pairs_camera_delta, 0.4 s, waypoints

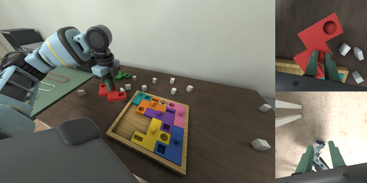R 394 458 -136, -1 75 66, -3 66 -75, 33. L -125 -20 441, 0 76 65, 49 -57 66, 15. Base. Head 40 40. Camera 371, 0 -76 -65

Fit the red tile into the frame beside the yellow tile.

R: position x=+0 y=+0 z=+0 | L: position x=+59 y=+53 z=-62 rotation rx=-0.5 ry=-21.5 rz=-18.1 grip=-15
